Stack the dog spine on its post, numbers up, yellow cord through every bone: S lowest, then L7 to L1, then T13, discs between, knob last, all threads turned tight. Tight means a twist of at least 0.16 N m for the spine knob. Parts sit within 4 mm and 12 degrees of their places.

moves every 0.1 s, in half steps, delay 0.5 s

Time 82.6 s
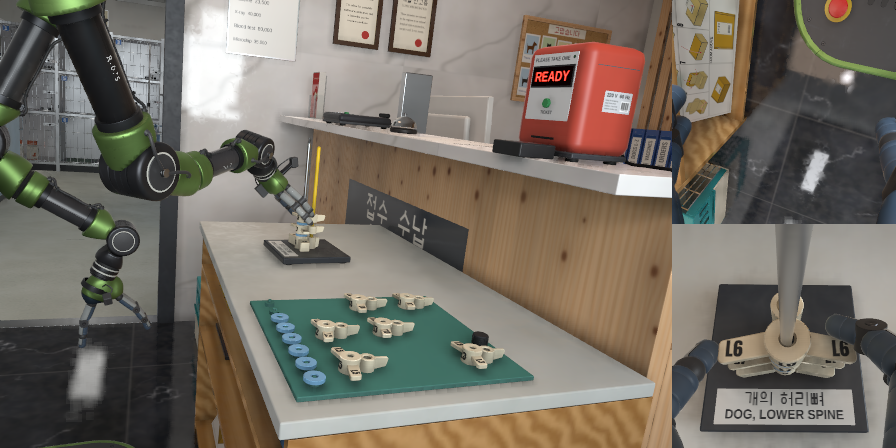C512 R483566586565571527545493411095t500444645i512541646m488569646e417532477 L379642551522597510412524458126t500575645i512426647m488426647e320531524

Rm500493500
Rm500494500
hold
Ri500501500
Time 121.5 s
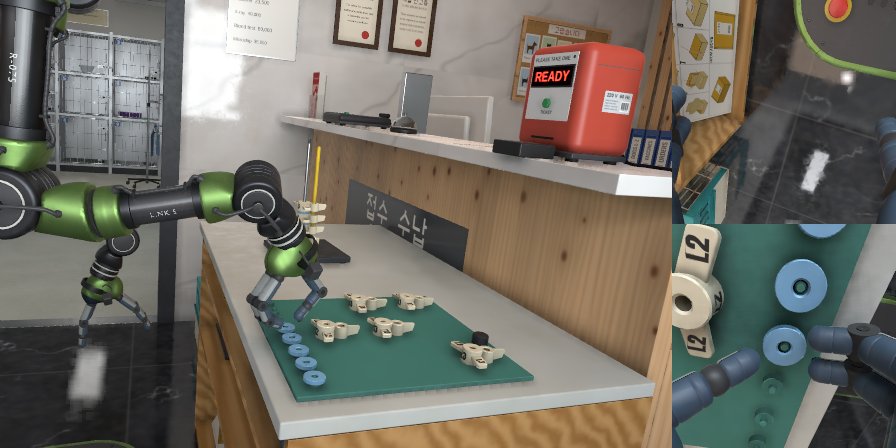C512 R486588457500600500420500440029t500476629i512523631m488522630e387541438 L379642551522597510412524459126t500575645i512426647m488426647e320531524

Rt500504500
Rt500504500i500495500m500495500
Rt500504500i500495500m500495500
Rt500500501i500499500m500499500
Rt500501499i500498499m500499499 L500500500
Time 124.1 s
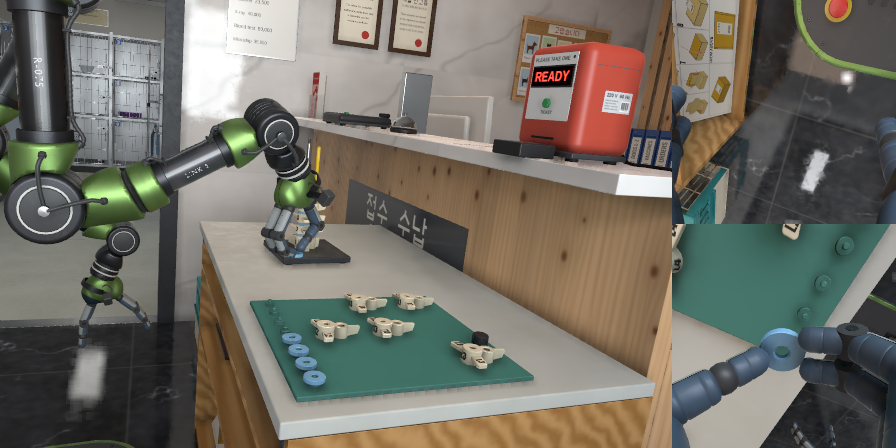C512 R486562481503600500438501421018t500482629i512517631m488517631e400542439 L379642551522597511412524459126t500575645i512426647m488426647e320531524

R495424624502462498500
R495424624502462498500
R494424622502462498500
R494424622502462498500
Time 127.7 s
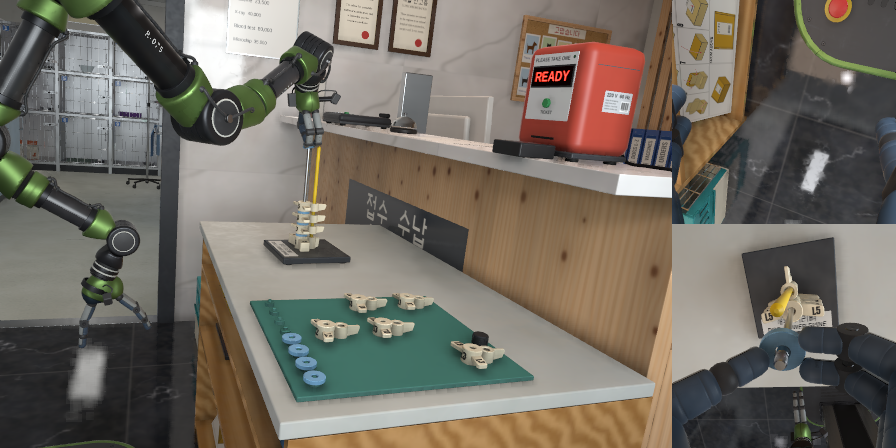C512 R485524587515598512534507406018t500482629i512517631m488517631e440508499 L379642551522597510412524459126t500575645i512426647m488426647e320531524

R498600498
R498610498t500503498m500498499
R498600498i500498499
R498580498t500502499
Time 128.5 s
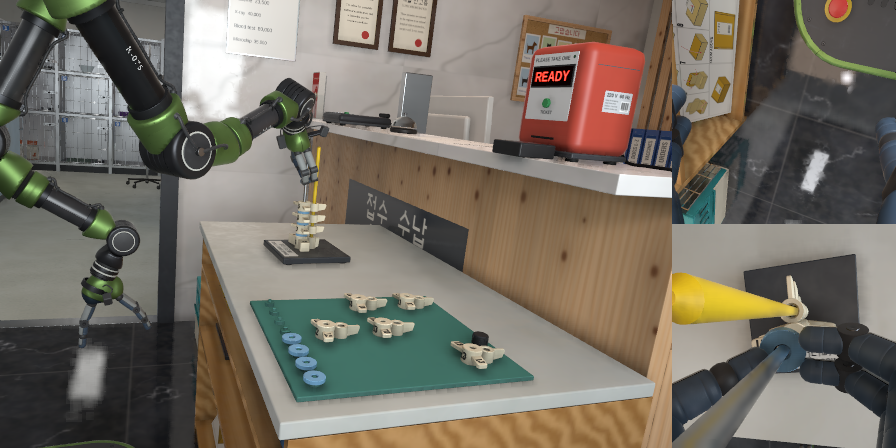C512 R485545587529592525537514408018t500482629i512518631m488517631e430522487 L379642551522597510412524459126t500575645i512426647m488426647e320531524

Rt500498500i500502500m500502500
Rt500496500i500504500m500504500
Rt500495500i500506500m500506500
Rt500495501
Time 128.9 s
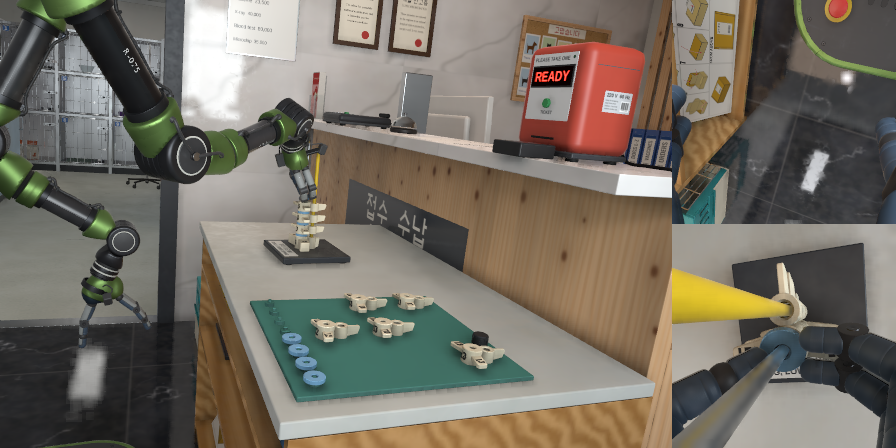C512 R485557586529592526537514408018t500482628i512518631m488517631e429524485 L379642551522597510412524459126t500575645i512426647m488426647e320531524

hold
hold
R498490498i500500499
R498482498
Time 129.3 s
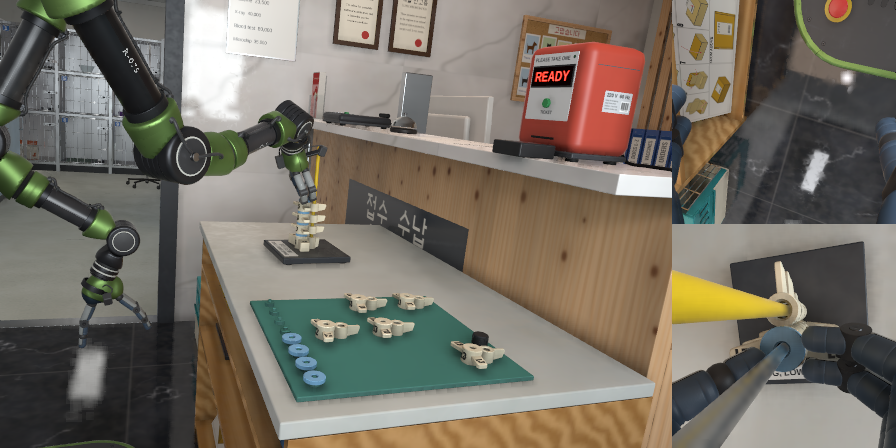C512 R485557586529592526537514408023t500480629i512520631m488519631e429525485 L379642551522597510412524459126t500575645i512426647m488426647e320531524

R498474498
R500472498
R500478498
hold
hold
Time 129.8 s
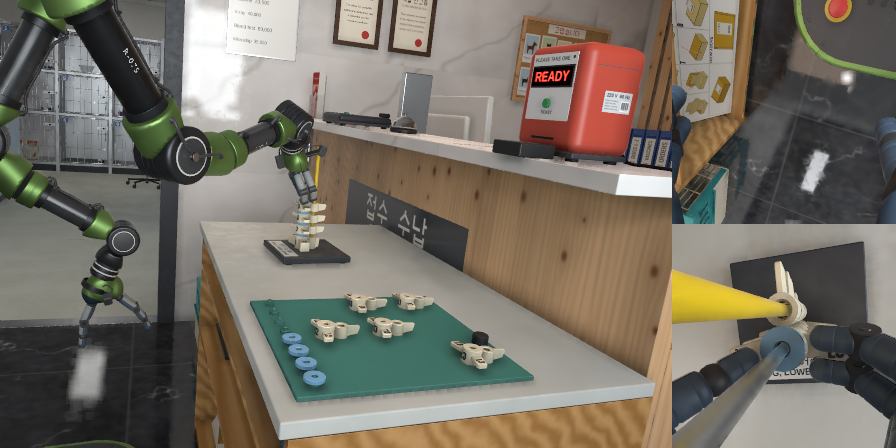C512 R485557586529592526537514408031t500476629i512524631m488523631e429525485 L379642551522597510412524459126t500575645i512426647m488426647e320531524

hold
hold
hold
hold
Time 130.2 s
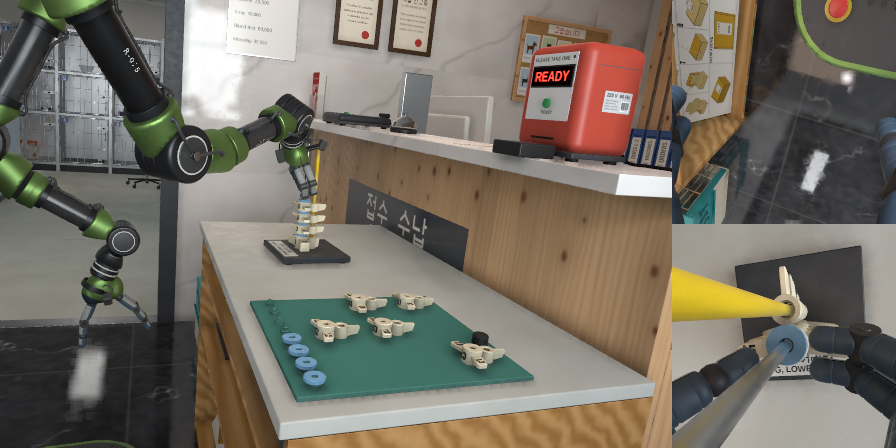C512 R485554586529592526537514408031t500476630i512523630m488523631e429524485 L379642551522597510412524459126t500575645i512426647m488426647e320531524

R497498496
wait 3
Rt500499500
Rt500493506i500506506m500506505
Rt500478515i500521515m500521514
Rt500461517i500539517m500539517
Rt500460511i500543510m500544510
hold
Rt500486499i500515499
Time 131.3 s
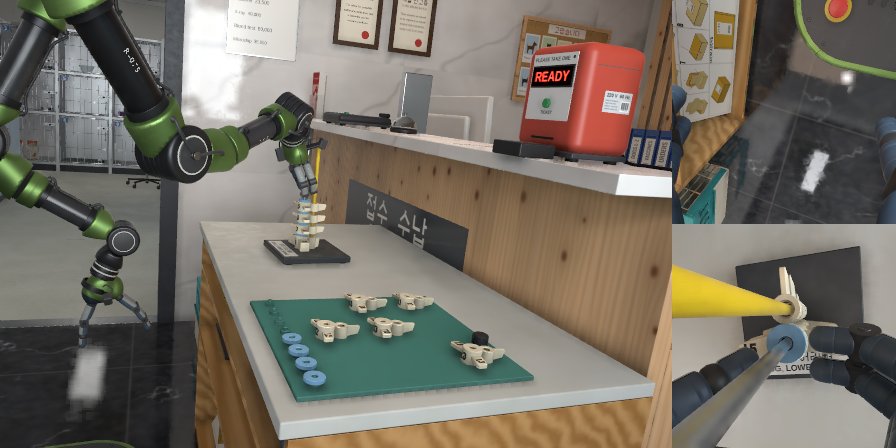C512 R485553586529592526537514408031t500476630i512523630m488523631e429524485 L379642551522597510412524459126t500575645i512426647m488426647e320531524

Rt500493498i500505499m500505499
hold
R495496497
R480490489
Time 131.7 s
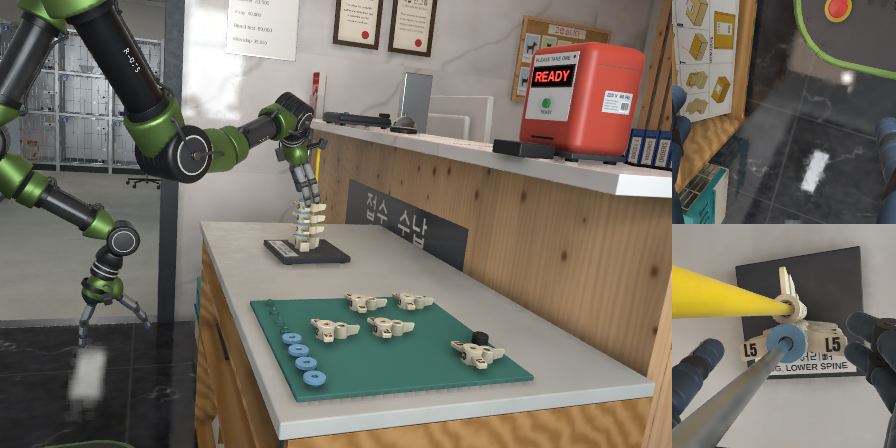C512 R485553586529592526537514408101t500441647i512559648m488559648e429524485 L379642551522597510412524459126t500575645i512426647m488426647e320531524

R460486476t500505500i500496500m500496500
R442482450499500496500t500513500i500488500m500488500
R438484423499500494500m500488500
R467498400498500488500t500511500i500489500m500489500
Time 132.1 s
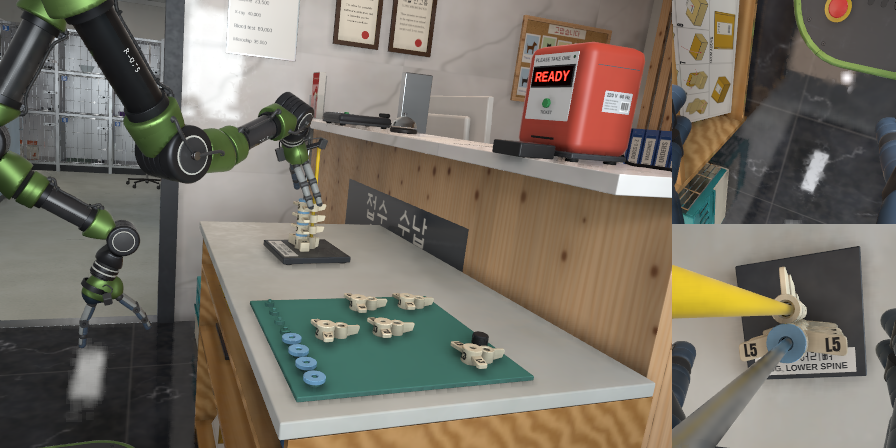C512 R485553586529592526537514408126t500426646i512574647m488574647e429524485 L379642551522597510412524459126t500575645i512426647m488426647e320531524

R505514384498500484500t500503500i500499500m500499500
R538528377497500480500t500513501i500491501m500491501
R554534374497500480500t500503500i500496500m500496500
R558536376497500478500i500497500
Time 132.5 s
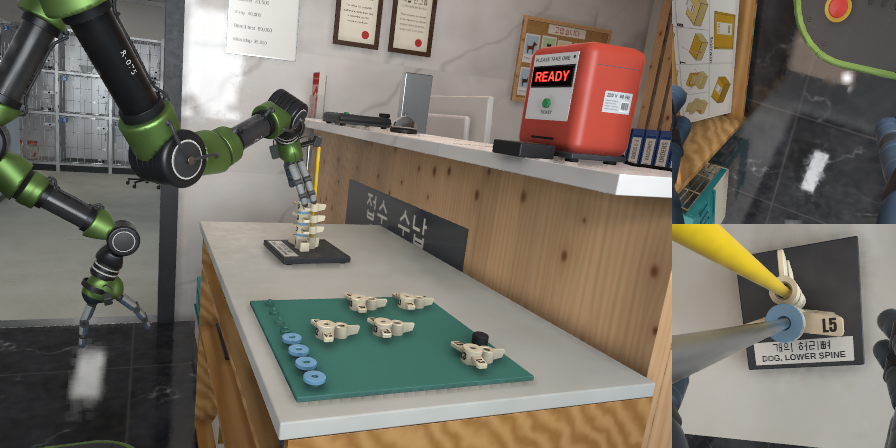C512 R481551584529592526537514408126t500428646i512571647m488572647e426527482 L379642551522597510412524459126t500575645i512426647m488426647e320531524

R560538376497500478500t500503500i500498500m500498500
R560538376499500478500t500499499i500500499m500500499
R560538376499500478500
R560538374497500478500
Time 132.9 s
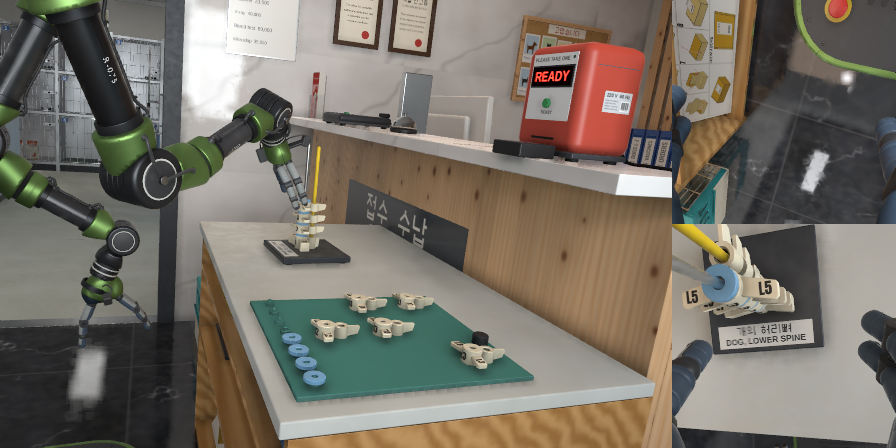C512 R478552567536590525538510408102t500441646i512560647m488560647e420535469 L379642551522597510412524459126t500575645i512426647m488426647e320531524

R558538376497502478500t500498500m500501500
R558538376497502478500
R558538376497502478500
R560538376497500478500
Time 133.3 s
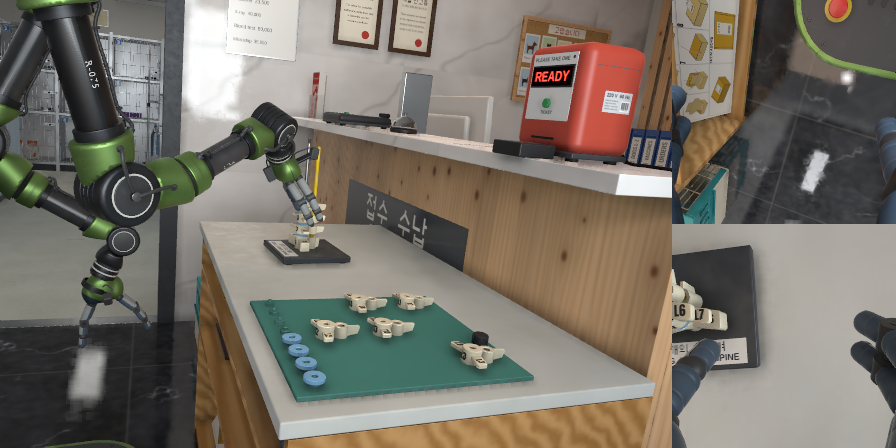C512 R488558547546585524540505408092t500446646i512555647m488555647e415539456 L379642551522597510412524459126t500575645i512426647m488426647e320531524

R560538376497500480500
R559540380498500484500
R555542384498500488500
R546536404498502490500
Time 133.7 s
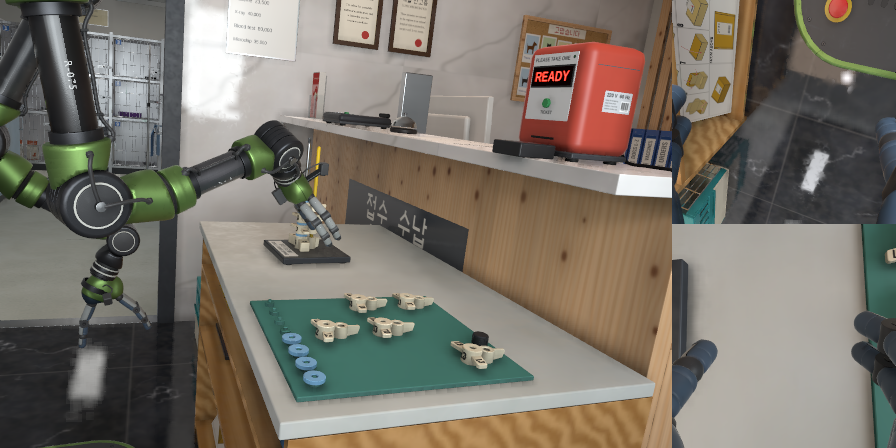C512 R498564527556579524540499408096t500443645i512556646m488556646e408541446 L379642551522597510412524459126t500575645i512426647m488426647e320531524

R535530426499502494500
R523520452
R514512472
R506504485
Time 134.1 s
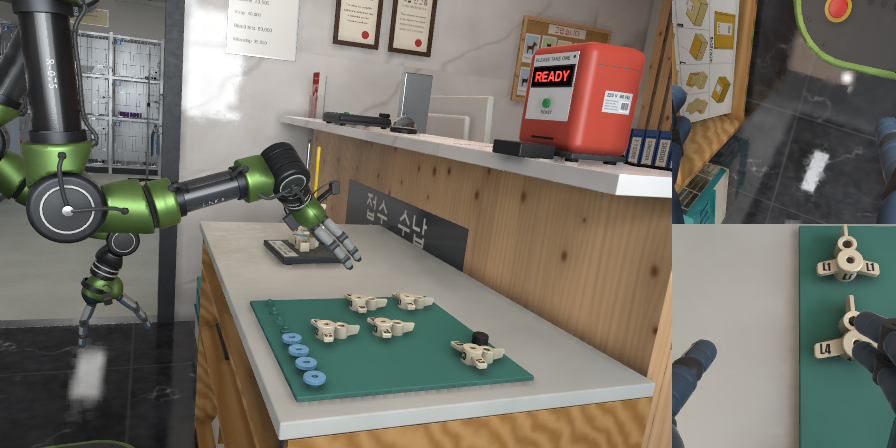C512 R508570507564573523540494408096t500443645i512556646m488556647e403542441 L379642551522597510412524459126t500575645i512426647m488426647e320531524

hold
R499500496
hold
hold
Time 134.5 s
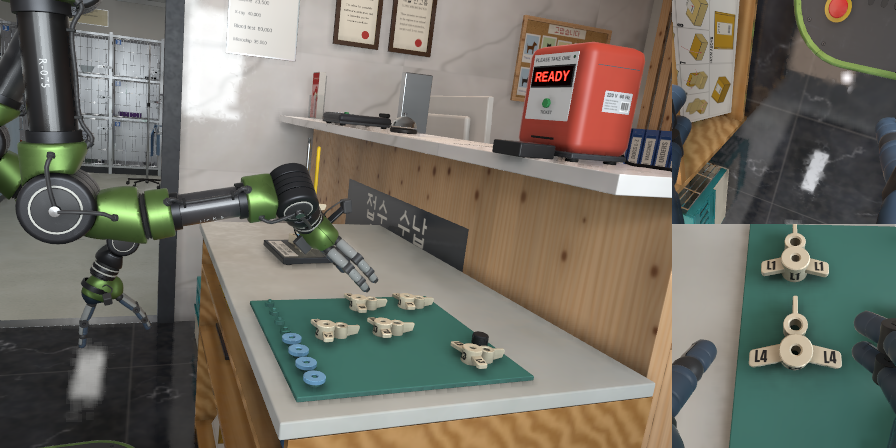C512 R515576494567571523539492408096t500443645i512556646m488556647e402542440 L379642551522597510412524459126t500575645i512426647m488426647e320531524

hold
hold
hold
R498500502
hold
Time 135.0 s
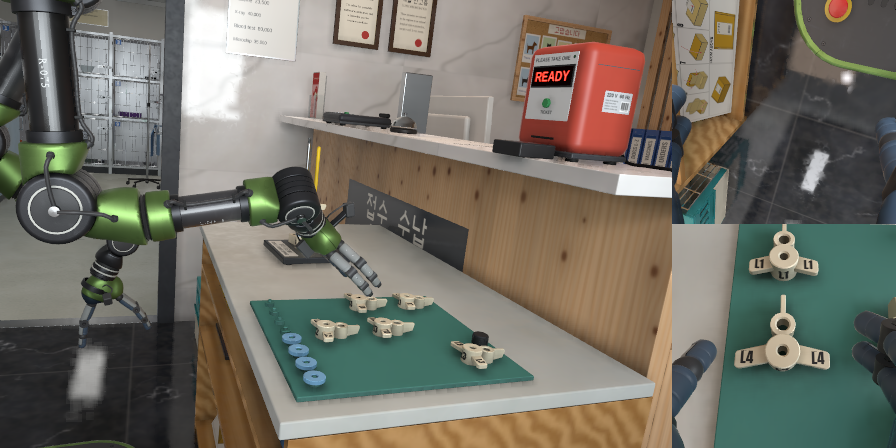C512 R516576492567571522539492408096t500443645i512556646m488556647e403542440 L379642551522597510412524459126t500575645i512426647m488426647e320531524

hold
R500498500
R500498500
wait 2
R500518500
R500538500
R500550500
R500550500
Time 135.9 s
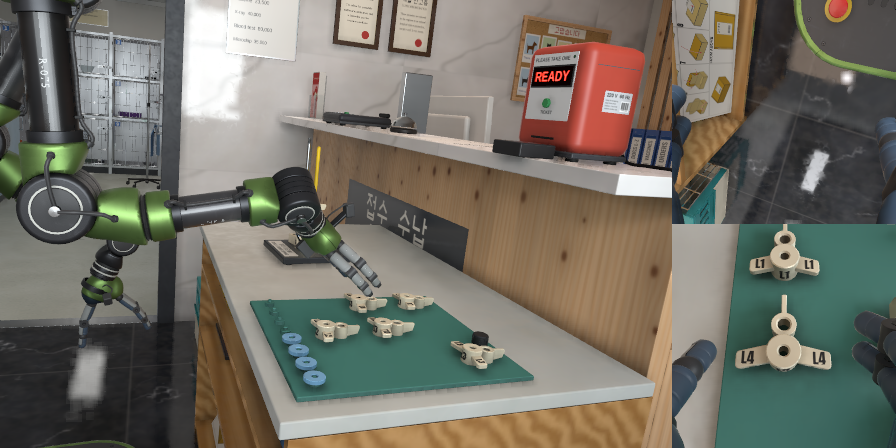C512 R516576492567571522539492408096t500443645i512556646m488556647e403542440 L379642551522597510412524459126t500575645i512426647m488426647e320531524

R498540500
R498530498t500504500i500496500m500496500
R498516500t500508501i500494501m500494501
R498508500t500503500i500496500m500497500
R498502502t500505500i500495500m500495500
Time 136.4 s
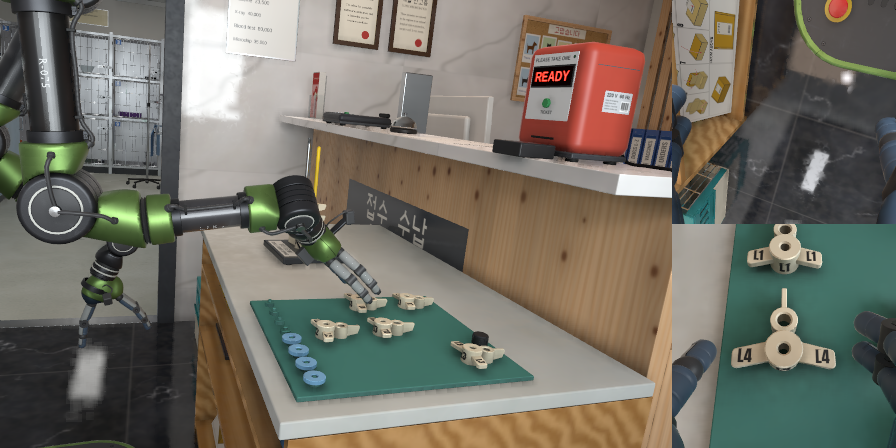C512 R516580492567571522539492408096t500443645i512556646m488556647e403542440 L379642551522597510412524459126t500575645i512426647m488426647e320531524

R497500505t500504500i500496500
R495500507i500495500m500501500
R495500507t500499500i500495500m500501500
R495500507i500495500
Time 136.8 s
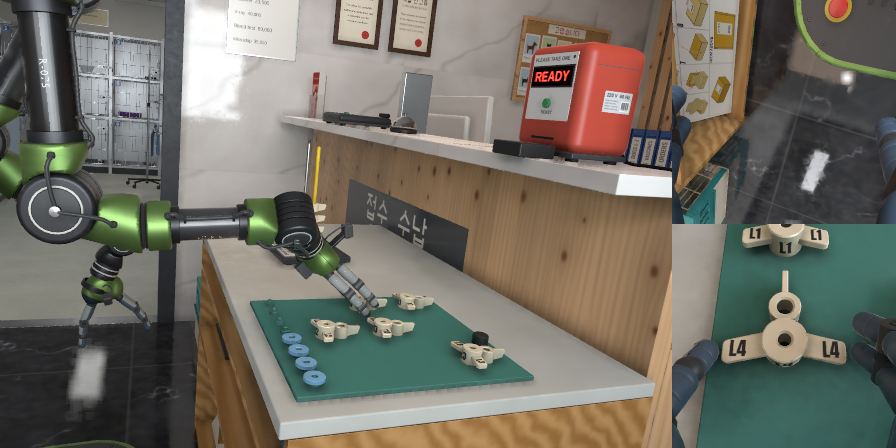C512 R516586492567571522539492408093t500444645i512554646m488555647e403542440 L379642551522597510412524459126t500575645i512426647m488426647e320531524

R497500507i500495500
R497498505i500495500
Rt500512500i500492500m500491501
Rt500525498i500484498m500481500
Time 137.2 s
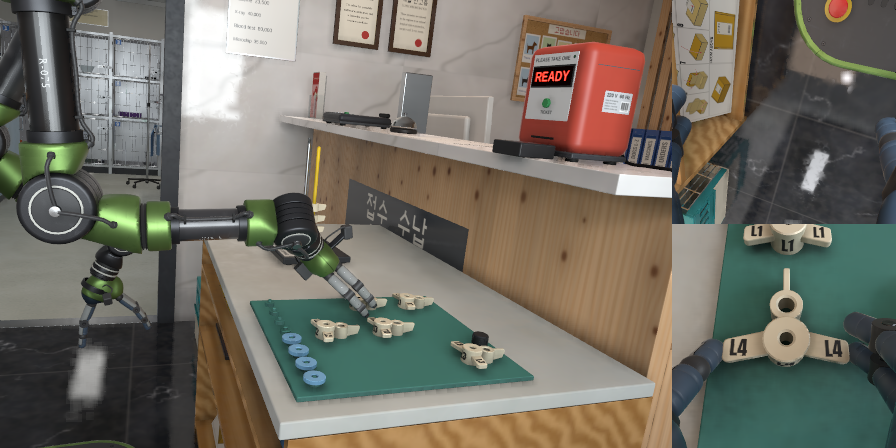C512 R516587493567571522539492408084t500449646i512549647m488552647e403542440 L379642551522597510412524459126t500575645i512426647m488426647e320531524

Rt500501500i500499500m500499500
Rt500509500i500494499m500487500
Rt500518498i500490498m500475499
Rt500529495i500482496m500470498
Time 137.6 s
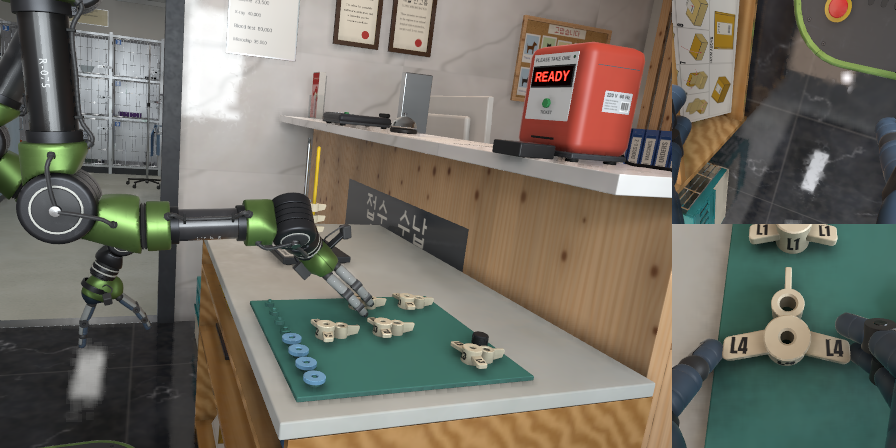C512 R515587494567571522539492408083t500448646i512543647m488553647e403542440 L379642551522597510412524459126t500575645i512426647m488426647e320531524

hold
Rt500531493i500485496m500464496
hold
hold
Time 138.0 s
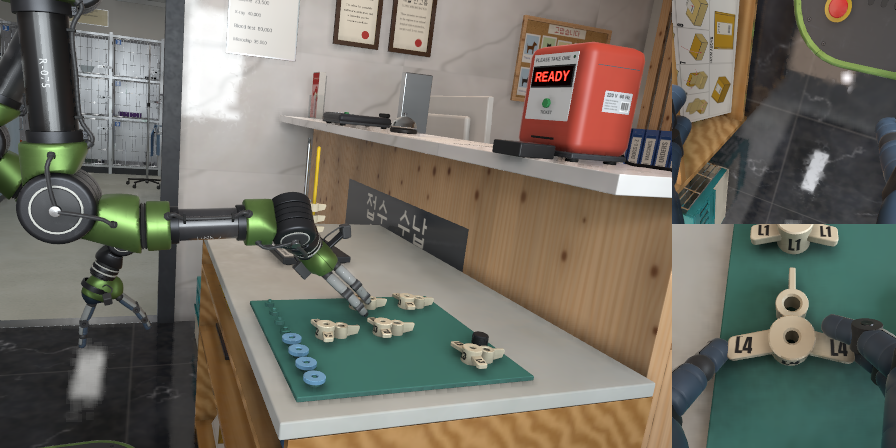C512 R515587494567571522539492408075t500452646i512535646m488554647e403542440 L379642551522597510412524459126t500575645i512426647m488426647e320531524

R500486500t500530494i500486497
R498468500
R497438507500498500500
R492414515
R484396539
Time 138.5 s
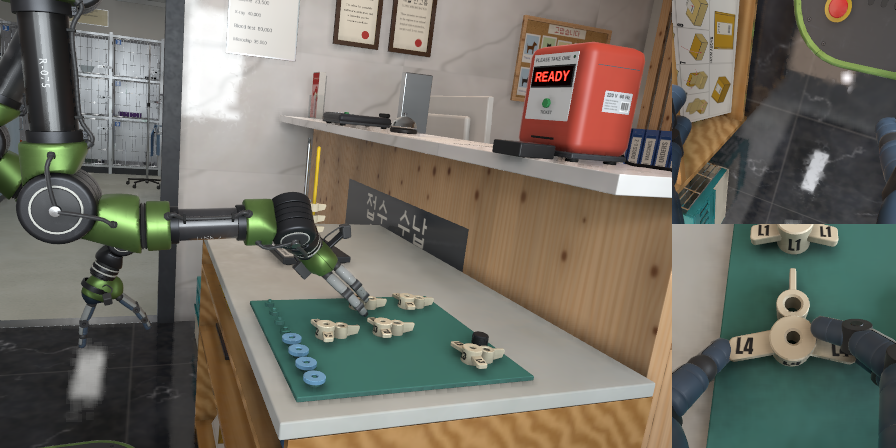C512 R515587494567571522539492408068t500455645i512526645m488554646e403542440 L379642551522597510412524459126t500575645i512426647m488426647e320531524

R473390563500498500500
R464390582
R462392593500496500500
R460392597
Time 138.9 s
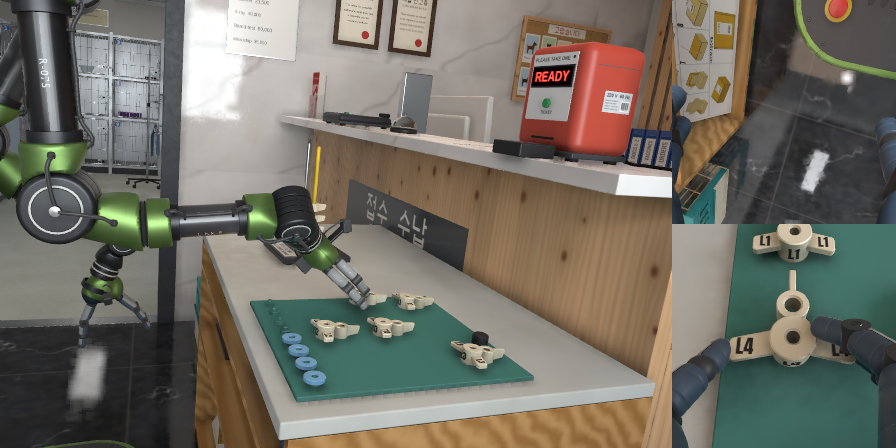C512 R515583494567571522539492408068t500455645i512526645m488554646e402542440 L379642551522597510412524459126t500575645i512426647m488426647e320531524

R458394597502496500500
R459394599502496500500
R457396600
R459396599500496500500
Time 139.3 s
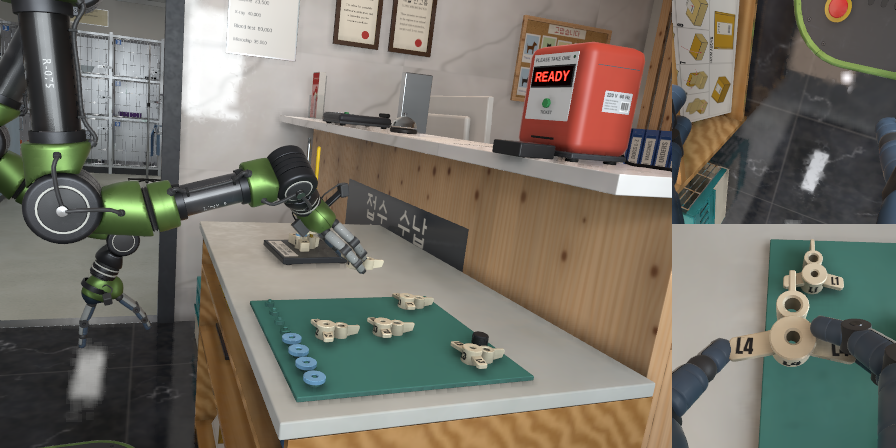C512 R512567503567571523540492409068t500455645i512526645m488554646e404542441 L379642551522597511412524459126t500575645i512426647m488426647e320531524

R459396599500496500500
R458394597500496500500
R457396600502496500500
R455398602502496500500
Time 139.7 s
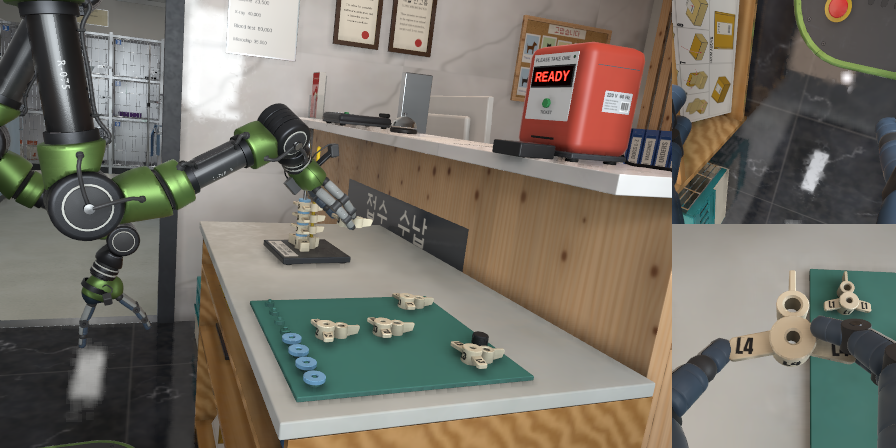C512 R506550518566571524541492409068t500455645i512526645m488554646e409541445 L379642551522597510412524459126t500575645i512426647m488426647e320531524

R455402604502496500500
R452412610500496500500
R451424617500496500500
R446442622
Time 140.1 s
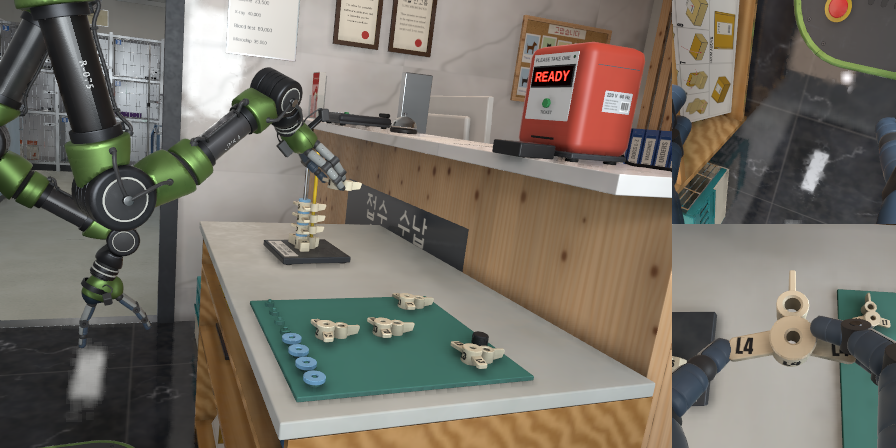C512 R499533534566571525543492410068t500455645i512526645m488554646e417539455 L379642551522597510412524459126t500575645i512426647m488426647e320531524

R446456622502496500500
R453472606
R462482583
R474490555
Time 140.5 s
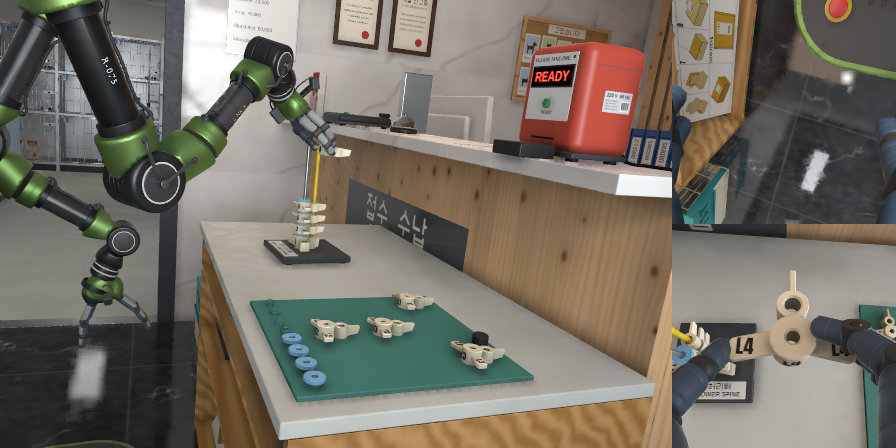C512 R492518551566571527545492411068t500455645i512526645m488554646e423534470 L379642551522597510412524459126t500575645i512426647m488426647e320531524

R485494533
hold
R497498505i500485495
hold
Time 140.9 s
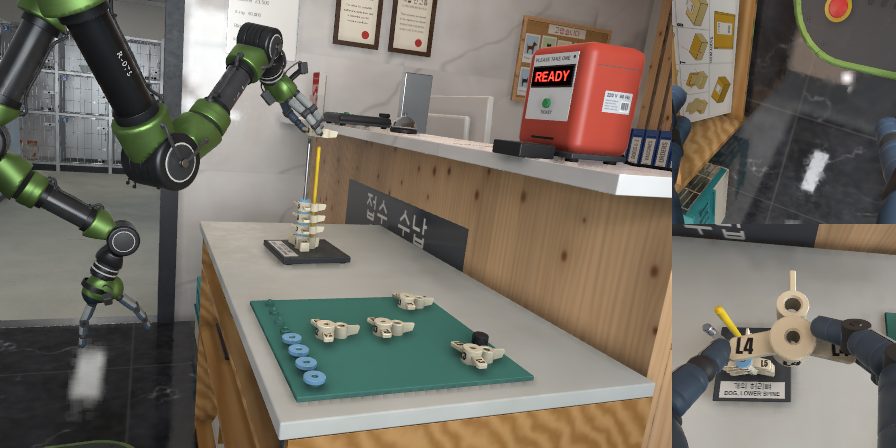C512 R484510571565571528546492412068t500455645i512526645m488554646e424527484 L379642551522597510412524459126t500575645i512426647m488426647e320531524

hold
hold
R497498496
hold
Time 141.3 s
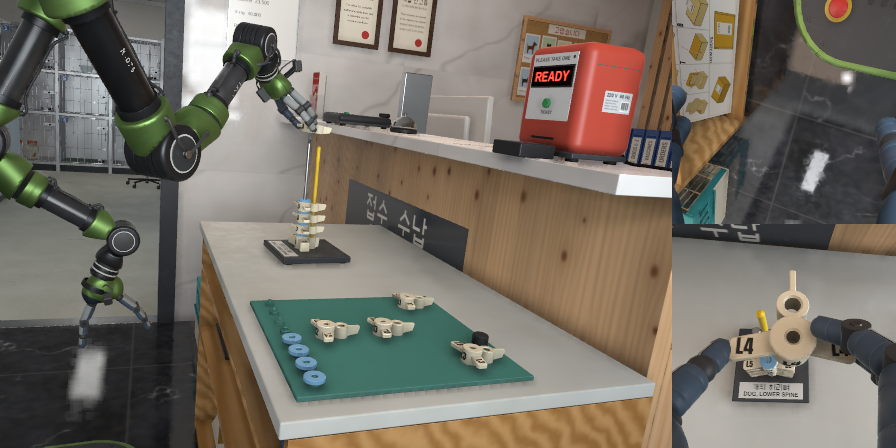C512 R481509578565570528547492412068t500455645i512526645m488554646e424524488 L379642551522597510412524459126t500575645i512426647m488426647e320531524

R497498494
R497498494
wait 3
R500500514
R503504532502500498500
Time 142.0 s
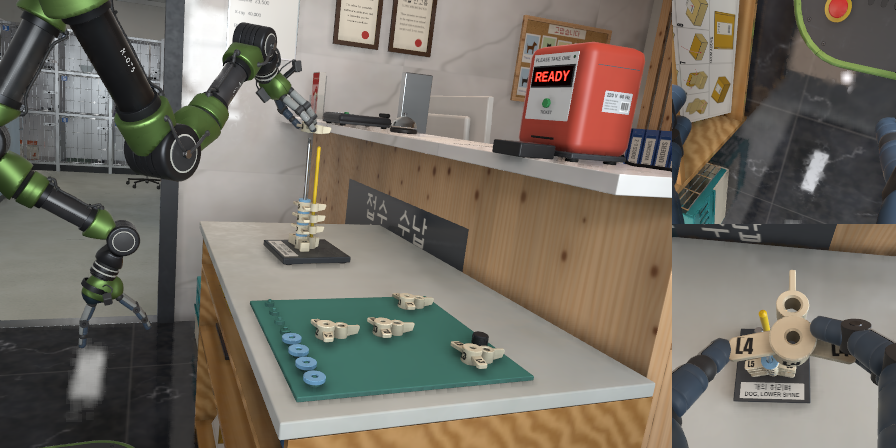C512 R481509579565570528547492412068t500455645i512526645m488554646e424524488 L379642551522597510412524458126t500575645i512426647m488426647e320531524

R505508546
R505514546501500496500
R503518532
R500522516502500498500
R498530502
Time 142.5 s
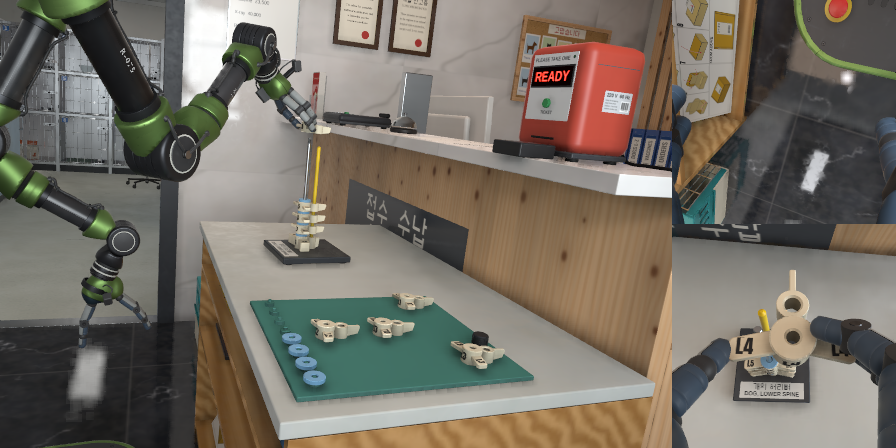C512 R481509579565570528547492412068t500455645i512526645m488554646e424524488 L379642551522597510412524459126t500575645i512426647m488426647e320531524

R498540498
R499552496
R497564496
R497586496
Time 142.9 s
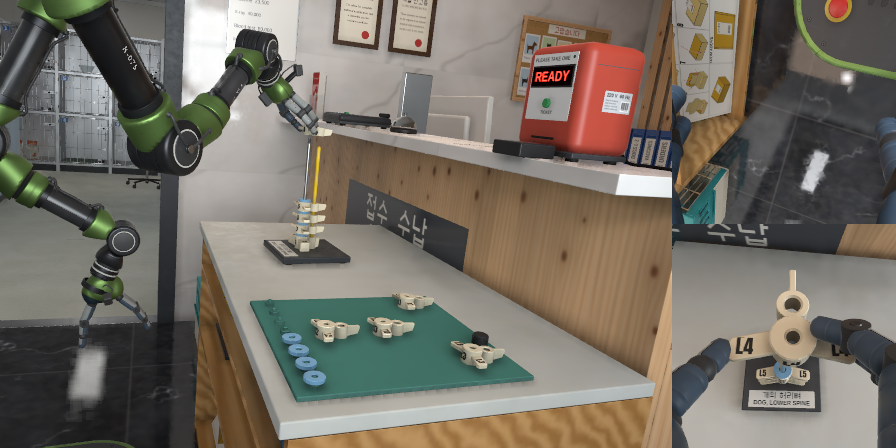C512 R482511586566569528547492412068t500455645i512526645m488554646e424522491 L379642551522597510412524458126t500575645i512426647m488426647e320531524

R497608496
R497624496
R497626496
R497610496
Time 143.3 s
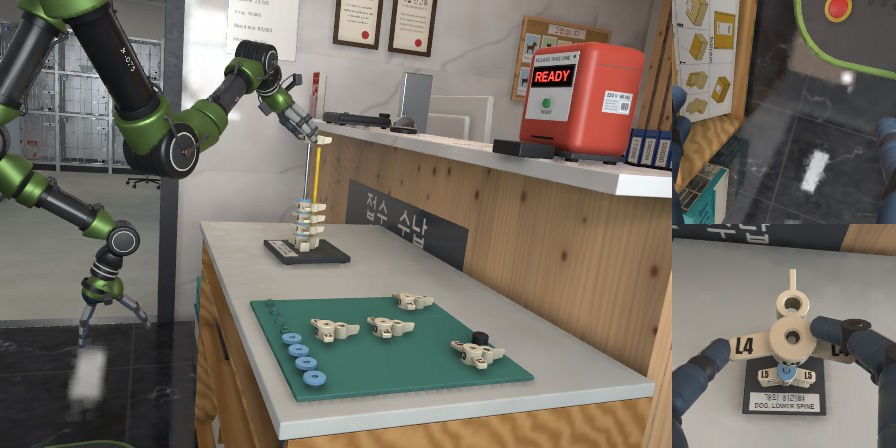C512 R482516587566569529546492412068t500455645i512526645m488554646e422524489 L379642551522597510412524459126t500575645i512426647m488426647e320531524

R497588496
R497560496
R497538496t500523497i500489497m500472498
R499520494t500508499i500496499m500491500
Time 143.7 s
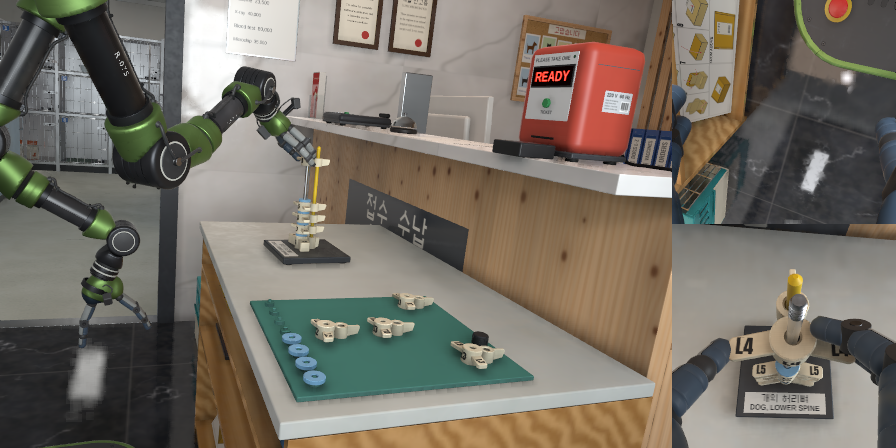C512 R482533587567569529546492412068t500455645i512526645m488554646e420528484 L379642551522597510412524459126t500575645i512426647m488426647e320531524

Rt500499500i500501500m500501500
R501500492t500498500i500502500m500502500
R501498492t500500501i500501500m500501500
R500498490t500499500i500502500m500502500
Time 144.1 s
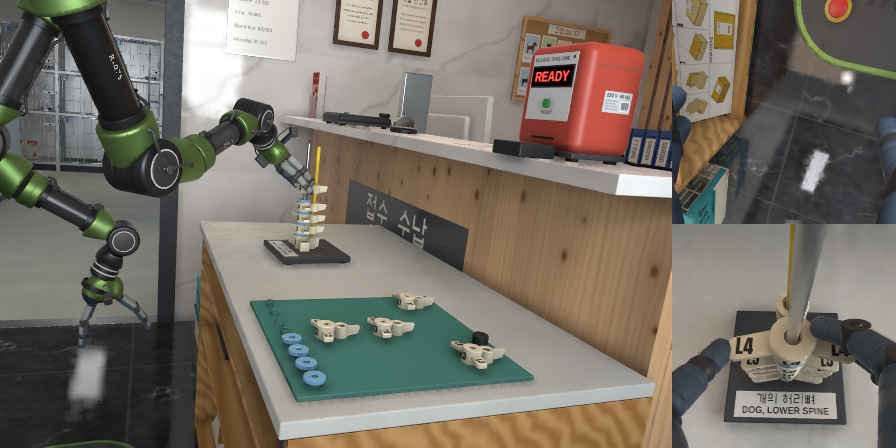C512 R482549587567569529546492412068t500455645i512526645m488554646e418531480 L379642551522597510412524458126t500575645i512426647m488426647e320531524

R503498491t500497500i500505500m500504500
R503498491t500491500i500521501m500509500
Rt500497500i500519501m500502500
Rt500492500i500522501m500506500
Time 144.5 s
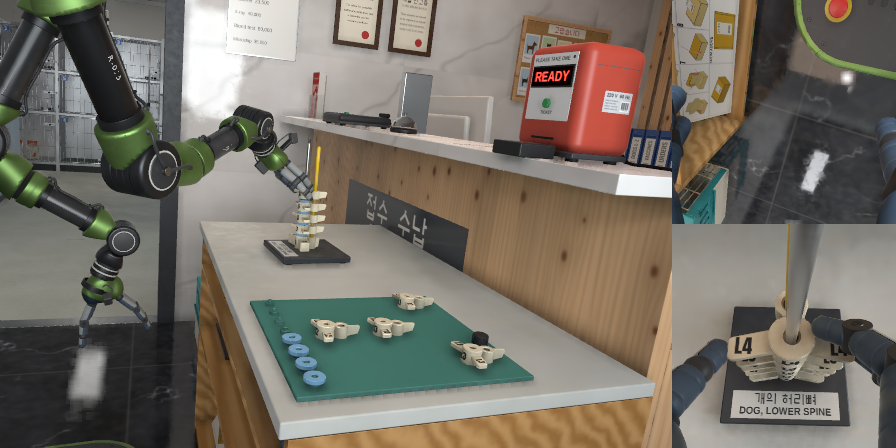C512 R482551587566569529547492412072t500452645i512527645m488556646e418531479 L379642551522597510412524459126t500575645i512426647m488426647e320531524

Rt500497500m500501500
Rm500499500
Rt500501500i500504500m500495500
Rm500494500
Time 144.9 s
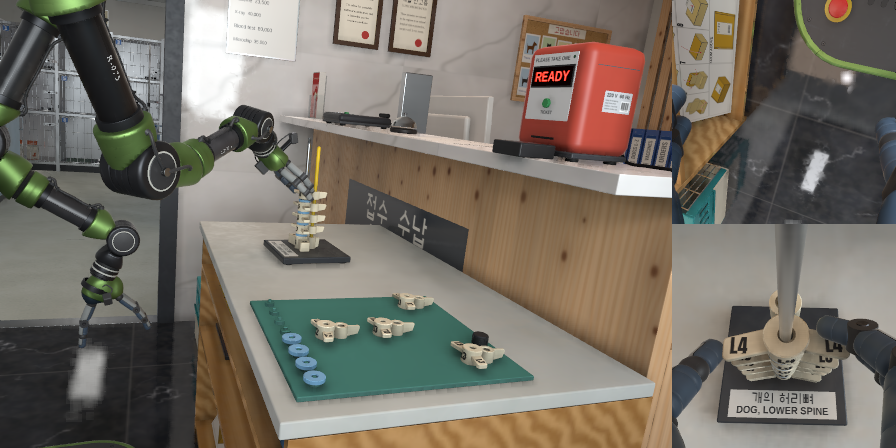C512 R482551586566569529547492412082t500448645i512533645m488559646e418532478 L379642551522597510412524458126t500575645i512426647m488426647e320531524

Rm500495500
hold
hold
hold
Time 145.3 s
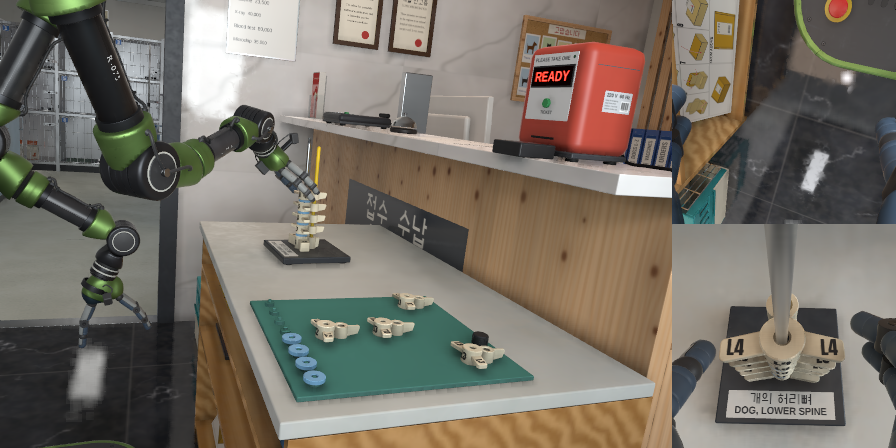C512 R483551585566569529546492412099t500442645i512554647m488563647e418532478 L379642551522597510412524459126t500575645i512426647m488426647e320531524

hold
R500498498
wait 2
Rt500499500i500501500m500501500
Rt500494501i500506501m500505501
Rt500489502i500512501m500511501
Rt500488502i500511501m500511501
Rt500488500i500512500m500511500
Rt500492499i500508499m500508499
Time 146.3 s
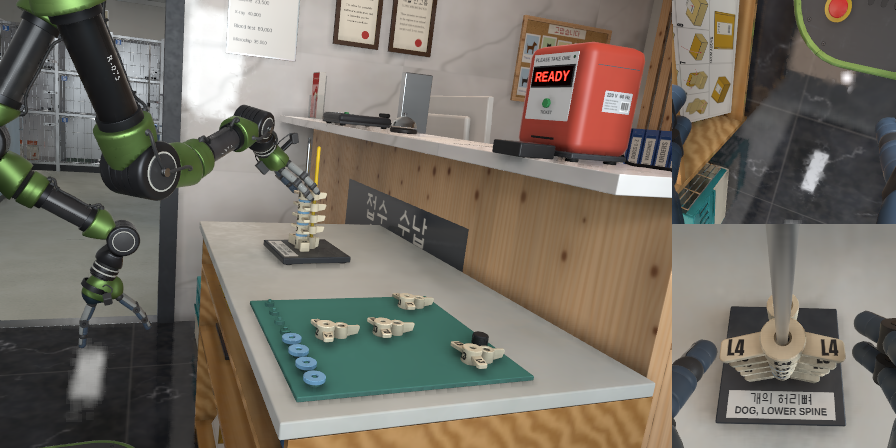C512 R483551585566569529546492412096t500443645i512556647m488556646e418532478 L379642551522597510412524459126t500575645i512426647m488426647e320531524

hold
hold
hold
R478490489
